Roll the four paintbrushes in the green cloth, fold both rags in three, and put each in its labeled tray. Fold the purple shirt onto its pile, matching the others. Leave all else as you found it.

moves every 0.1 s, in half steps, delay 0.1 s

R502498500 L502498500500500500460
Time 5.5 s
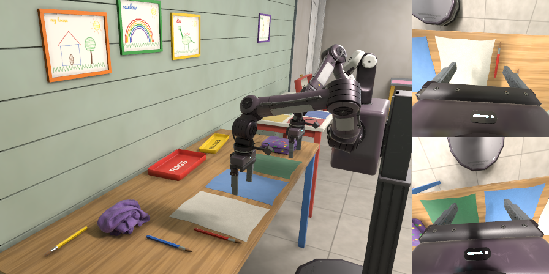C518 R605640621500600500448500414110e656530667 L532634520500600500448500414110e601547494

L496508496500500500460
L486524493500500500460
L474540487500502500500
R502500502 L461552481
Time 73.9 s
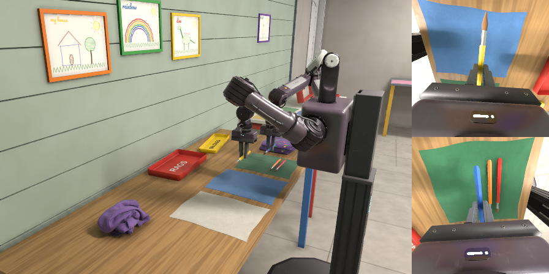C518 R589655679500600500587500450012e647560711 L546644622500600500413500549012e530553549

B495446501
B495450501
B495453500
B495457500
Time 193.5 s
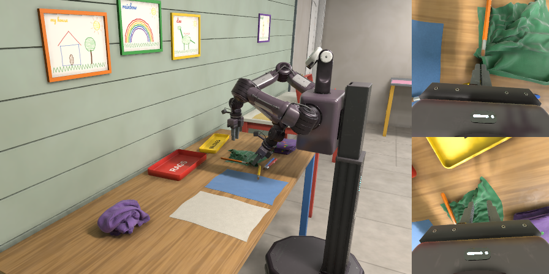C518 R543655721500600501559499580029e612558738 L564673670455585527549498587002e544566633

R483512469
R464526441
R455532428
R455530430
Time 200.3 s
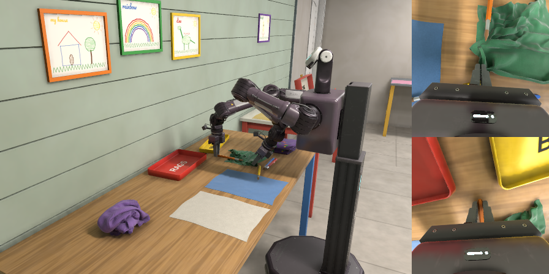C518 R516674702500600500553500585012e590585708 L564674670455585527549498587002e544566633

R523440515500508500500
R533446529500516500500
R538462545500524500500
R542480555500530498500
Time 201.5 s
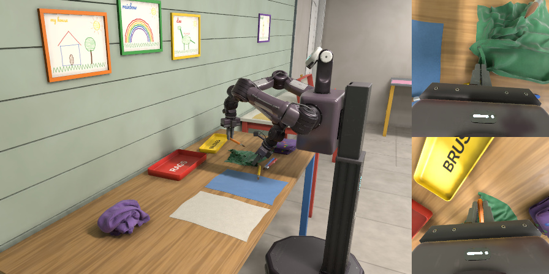C518 R537658731499600500591500541012e608570741 L564673670455585527549498587002e544566633

R542490555500532498500e537486529
R542490555500532500500e535490529
R542490555500532500500e537496531
R542492557500532500500
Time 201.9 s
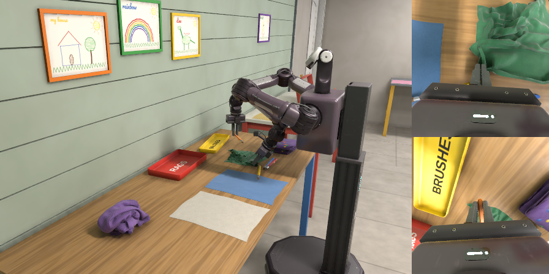C518 R546656744500600500598500517012e617567749 L564673670455585527549498587002e544566633

R544494556500532500500
R548498556500532500500
R556502558500532498500
R560506562500532498500
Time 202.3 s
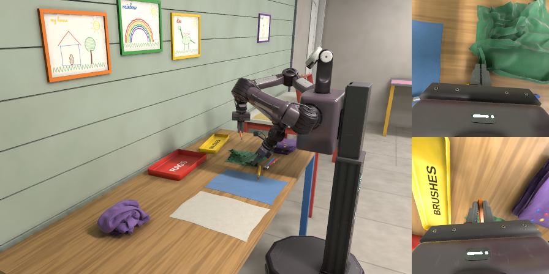C518 R556655757500600500600500493012e627568757 L564673670455585527549498587002e544566633

R562508562500532500500
R562510562502532500500e553508524
R562510560502532500500e551508520
R560510560500532500500e547514518
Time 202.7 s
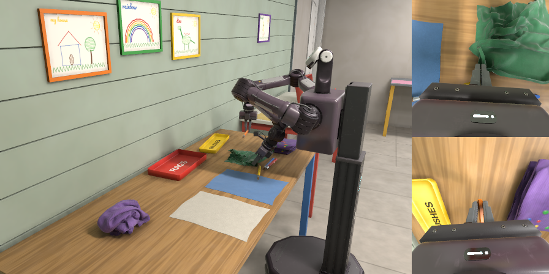C518 R569658771500600500595500468012e640570764 L564673670455585527549498587002e544566633

R556520554500530500500e541518517
R548534544500526500500e528522513
R529552527500516500500e510526510
R510564510e496536508
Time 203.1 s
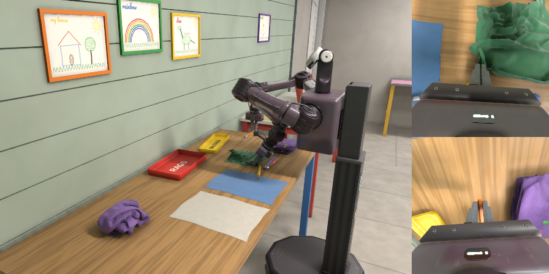C518 R580664783500600500586500449012e650574768 L565673670455585527549499587002e544566633

R504558500
R502542498
R500520498
hold
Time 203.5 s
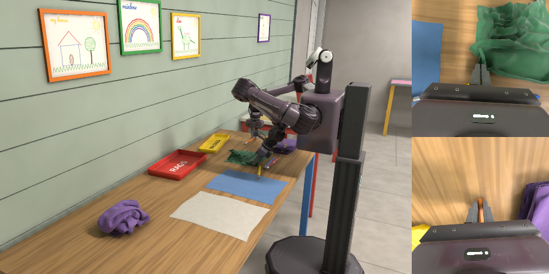C518 R581676783500600500586500448012e650580769 L564673670455585527549498587002e544566633

R500498496
hold
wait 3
R498496494
R496496494
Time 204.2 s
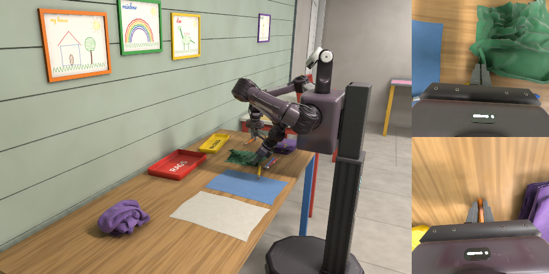C518 R581676783500600500586500448012e650580769 L564673670455585527549499587002e544566633

hold
hold
hold
R502498498500500500518
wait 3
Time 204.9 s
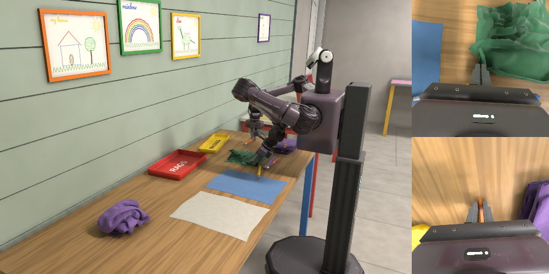C518 R580676783500600500586500448012e649580769 L564673670455585527549499587002e544566633

hold
hold
hold
hold
R502476498
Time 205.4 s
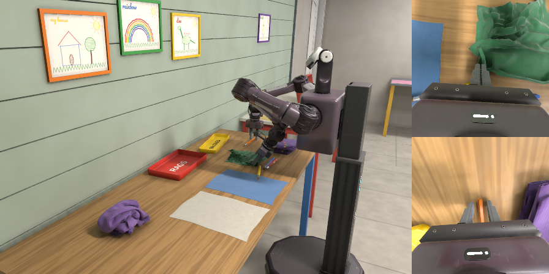C518 R580676783500600500586500448030e649580769 L564673670455585527549499587002e544566633

R500452496
R491440484502494500500
R481444471502488500500
R466460457500480500500
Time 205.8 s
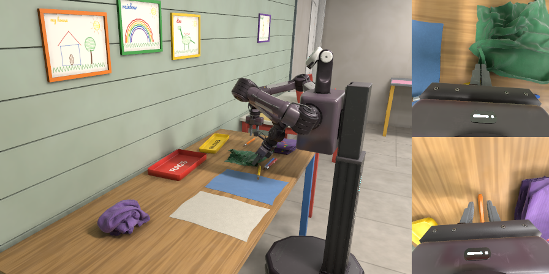C518 R580668782500600500587500450030e650577769 L564673670455585527549499587002e544566633

R458480445500474498500
R454492440500472498500e447486482
R452494440500470500500e449486480
R452494438500470502500e447490478
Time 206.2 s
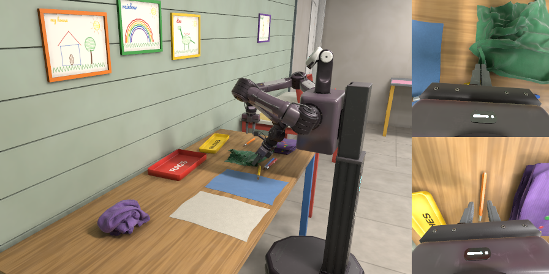C518 R571662771500600500594500466030e642574766 L564673670455585527549499587002e544566633

R454494438500472500500
R454494438500470500500
R452494438500470500500
R452494438500472500500
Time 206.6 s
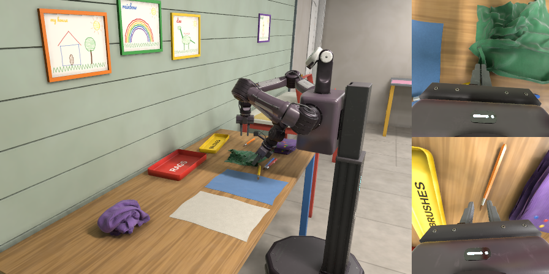C518 R560661758500600500599500489030e632571761 L564673670455585527549499587002e544566633

R452494438500470502500
R452494438500470502500
R454494440500472500500
R456494444500474500500
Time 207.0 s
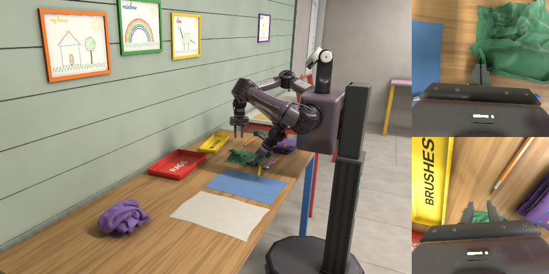C518 R550660744500600500599500511030e621571754 L564673670455585527549499587002e544566633

R462494449500476500500e456494458
R470494459500480500500
R479494471500486502500
R489498484
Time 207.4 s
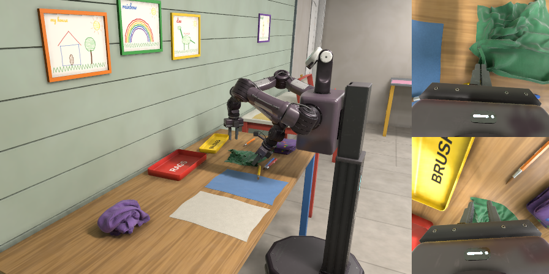C518 R541659734500600500596500529030e612569745 L564673670455585527549498587002e544566633

R498500496500498500500
hold
hold
R502498498
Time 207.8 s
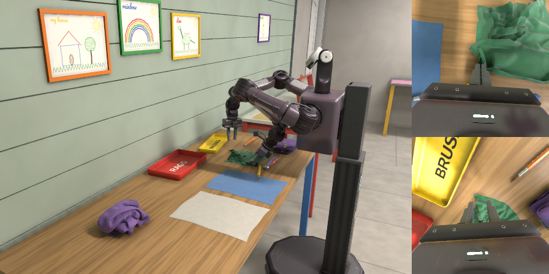C518 R539659732500600500595500532030e611570744 L564673670455585527549498587002e544566633

hold
hold
R504498500
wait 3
R502502498500494500500
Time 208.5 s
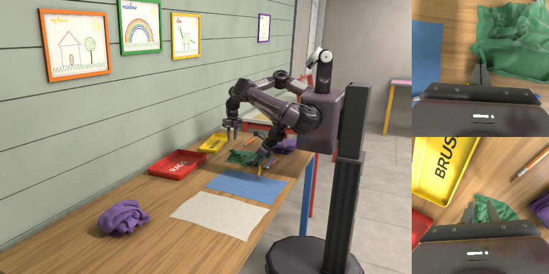C518 R539659732500600500595500532030e611570744 L564673670455585527549498587002e544566633

R502506498500490500500
R500508496500486500500
R500510496500482500500
R500512496500480500500
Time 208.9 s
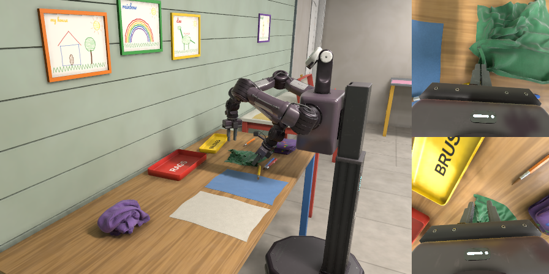C518 R539661731500600500591500540030e610570744 L564673670455585527549498587002e544566633

R502512496500480500500
R500510496500480500500
R500510496500480502500
R500510496500482502500
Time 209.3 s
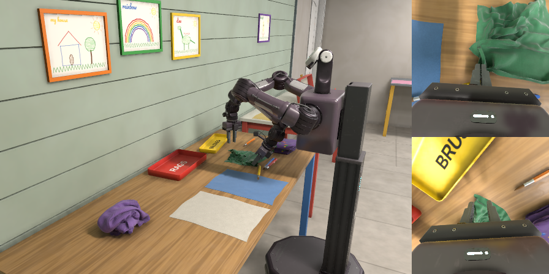C518 R539664731500600500584500554030e609571743 L564673670455585527549498587002e544566633

R502512496500482500500
R500512496500480500500
R500512496500480500500
R502510496500480500500
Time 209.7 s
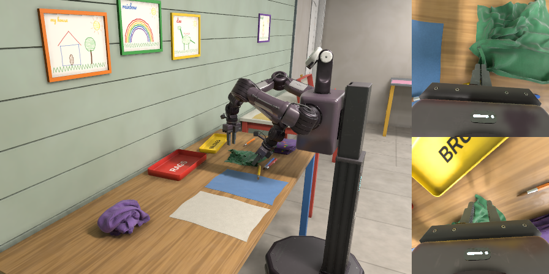C518 R538666730500600500575500566030e609571742 L564673670455585527549498587002e544566633

R502510496500480500500
R500510496500482500500
R500512496500482500500
R500518496500484500500
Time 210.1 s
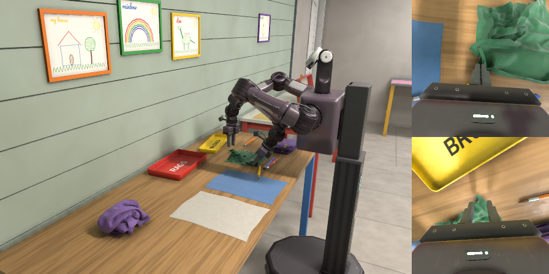C518 R538669730500600500565500576030e608572742 L564673670455585527549498587002e544566633

R502522498500488500500
R502524500
R502522500
R502512500
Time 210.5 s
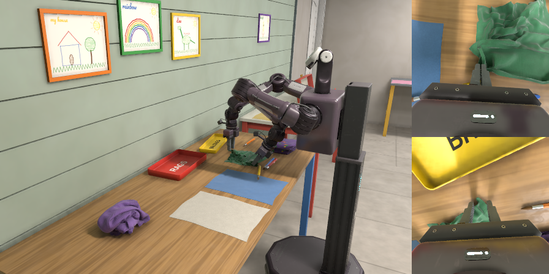C518 R538674729500600500559500581030e607574741 L564673670455585527549498587002e544566633

R502502500
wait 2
R502500498
R502502498
R502504498
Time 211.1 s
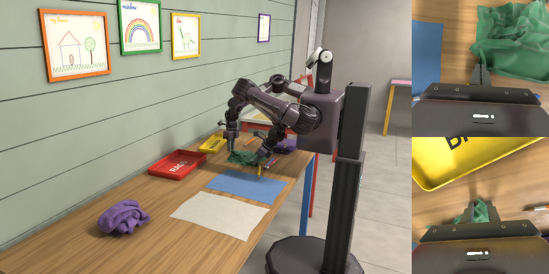C518 R538676729500600500559500581030e606575741 L564673670455585527549498587002e544566633

R502504500
R502504500
hold
hold
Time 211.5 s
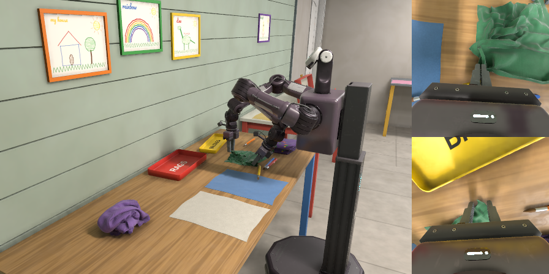C518 R538677729500600500559500581030e606576741 L564673670455585527549498587002e544566633

hold
R502502498500500500497
hold
R502504498
R502504500500500500496
R502504500502500500508
R502504500502500500497
hold
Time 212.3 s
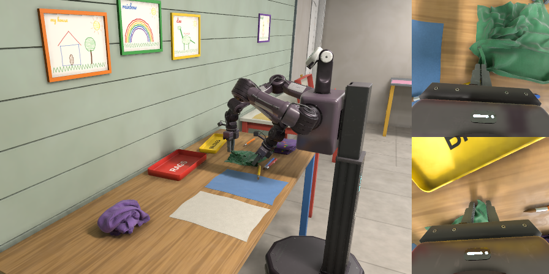C518 R538677729500600500559500581026e606576741 L564673670455585527549498587002e544566633

hold
R502506498500500500496
R502506498500500500497
R504504500500500500497
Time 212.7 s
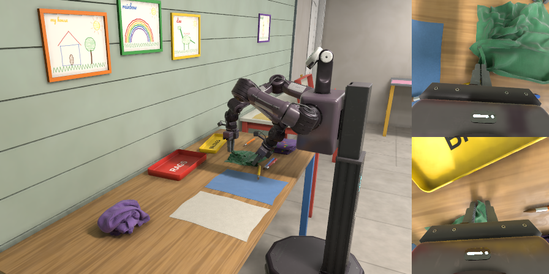C518 R538677729500600500559500581022e606576741 L564673670455585527549498587002e544566633

hold
hold
R504506498502500500508
R504506498500500500508
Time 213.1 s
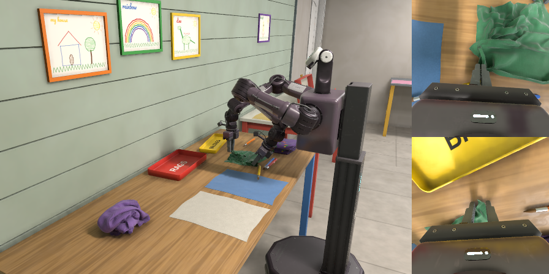C518 R538677729500600500559500581024e606576741 L564673670455585527549498587002e544566633

R504504498500500500497
hold
hold
R504504498500498500497
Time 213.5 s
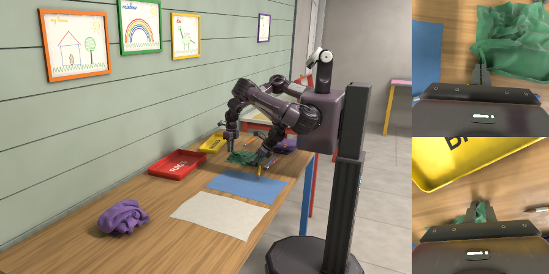C518 R538677729500600500559500581021e606576741 L564673670455585527549498587002e544566633

R504504500500500500497
hold
hold
hold
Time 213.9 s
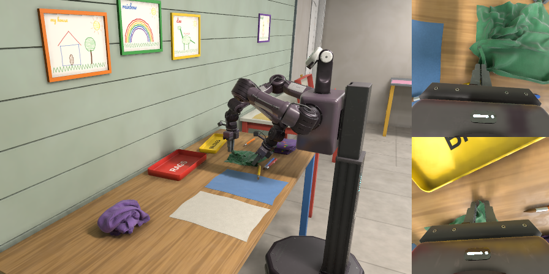C518 R538677729500600500559500581018e606576741 L564673670455585527549498587002e544566633

hold
R504504498500500500497
hold
R502504500500498500497
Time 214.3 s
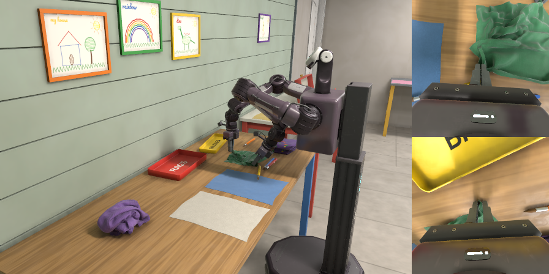C518 R538677729499600500559500581010e606576741 L564673670455585527549498587002e544566633

hold
hold
hold
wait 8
R504502506502506500500 L502498498
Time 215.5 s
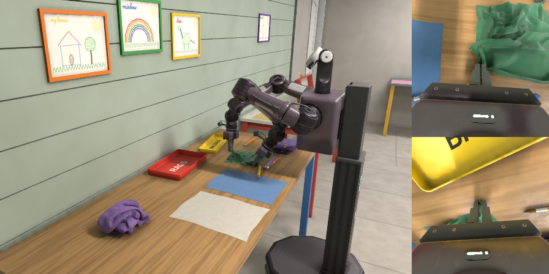C518 R538677729500600500559501581006e606576741 L564673670455585527549498587002e544566633

R507500514502510500500 L502498494
R507498522500514500500 L502498492
R507496528500516500500 L500498490
R507494528500518500495 L500496490
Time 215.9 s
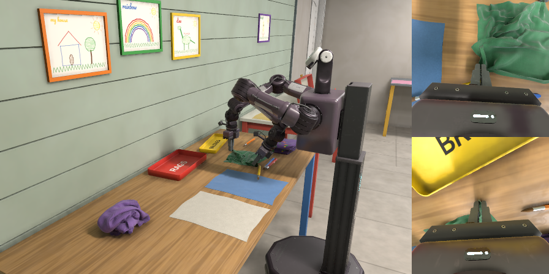C518 R538676732500600500564500577005e607576742 L564673669455585527549498587002e544566632

R507490526500518500500 L502496490
R505490524500516500500 L502498490
R505492522500514500500 L502498492
R505494518500512498500 L502498492
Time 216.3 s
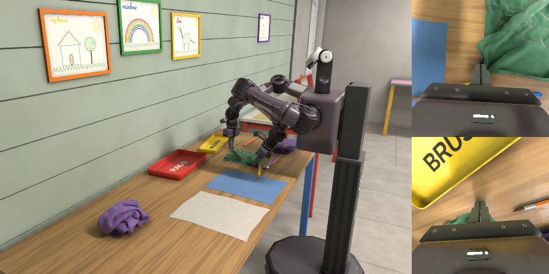C518 R539675738500600500573500568002e609576745 L564673667455585527549498587002e544566631

R504496512502510500500 L502498494
R502496506
R502496502500502500500
hold
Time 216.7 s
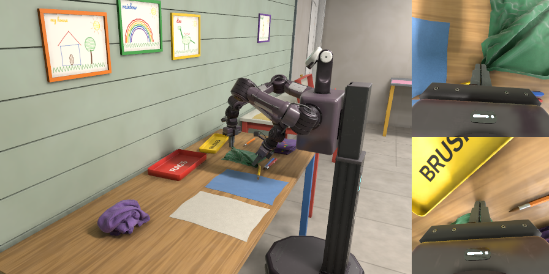C518 R540674741500600501578500563002e610576746 L564673666455585527549498587002e543565630

R502500498
hold
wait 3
L504500498
hold
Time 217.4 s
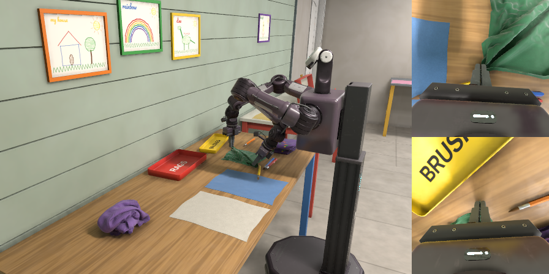C518 R540674741500600500578500562002e610576746 L564673666455585527549498587002e543565630

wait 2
R502498502
R502498506500502500500
R502498508500504500500
R502500510500506500500
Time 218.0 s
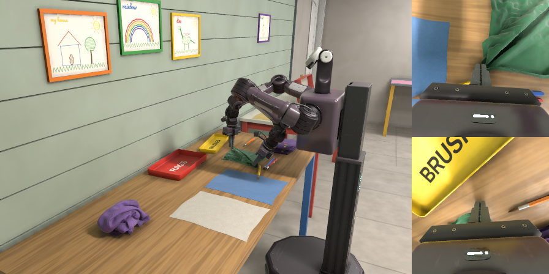C518 R540674742500600500578500562002e610576746 L564673666455585527549498587002e544566631

R502500510
R502498510500504500500
R502498510502506500500
R504498510502506500500
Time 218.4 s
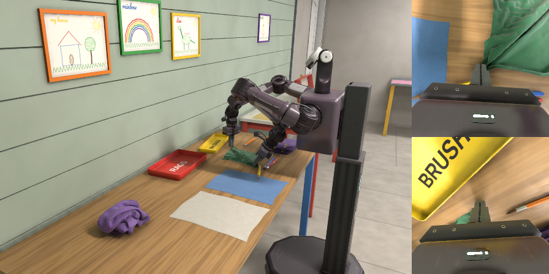C518 R540674744500600500580500559002e610577746 L564673666455585527549498587002e544566631

R502498510500504500500
R502498512500504500500
R502498510500504500500
R502498510500504502500
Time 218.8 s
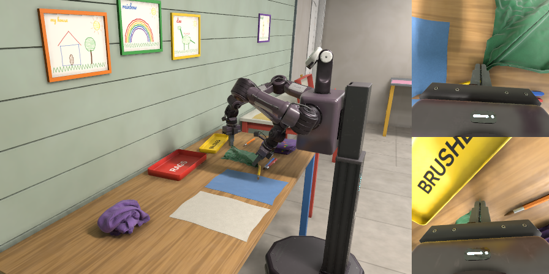C518 R540674747501600500583499556002e610577746 L564673666455585527549498587002e544566631

R502498510500506502500
R504498510500506500500
R502498512502504500500
R502500512502504500500
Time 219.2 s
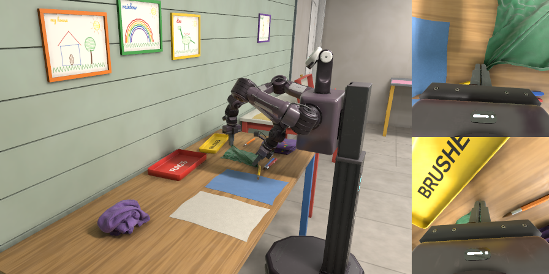C518 R540674749500600500585500553002e611578747 L564673666455585527549498587002e543566631

R502500510500506500500
R502498510500506500500 L502498498
R502498510500504500500
R502498508500504500500
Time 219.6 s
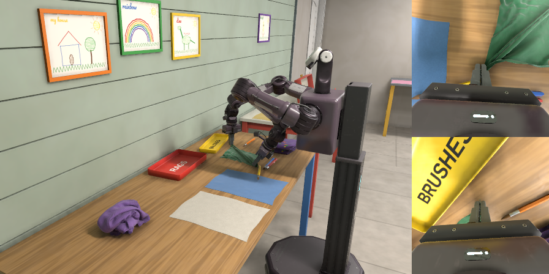C518 R540674752500600500587500550002e611578748 L564673666455585527549498587002e544566631

R502498508
R502498504502502500500
hold
hold
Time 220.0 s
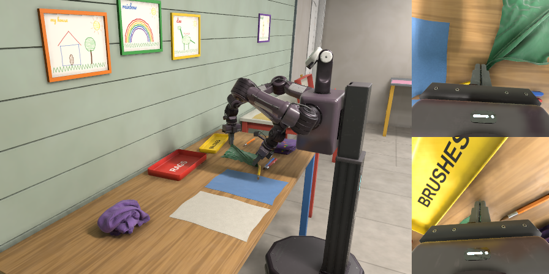C518 R540674753501600500588499548002e611579748 L564673666455585528549498587002e543566631

hold
R500500492500496502500 L502502498498498496500
R499504484500494502500 L502504498496500492500
R497504480500492500500 L504504498494500490500
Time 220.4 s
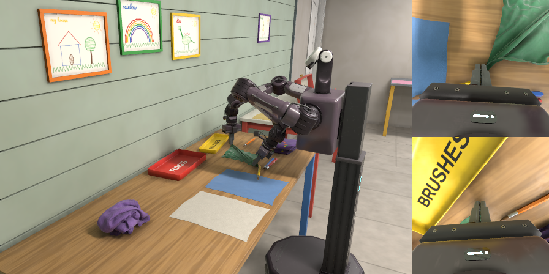C518 R540674753500600500587500549002e611579748 L564673666455585527549498587002e543566630

R497504478502492500500 L504504498494500490500
R499504480502492500500 L504504498494500490500
R499504482500494500500 L502504498496500492500
R500504488500496500500 L502502500498500494500
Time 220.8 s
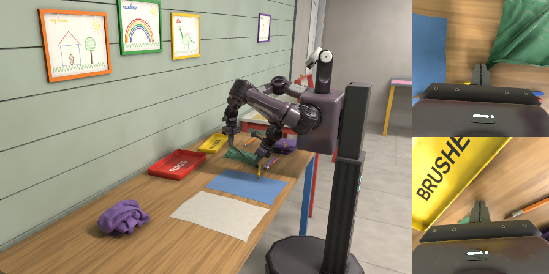C518 R539675749500600501584499554002e610579747 L564674666462589523549499587002e540566624

hold
hold
hold
hold
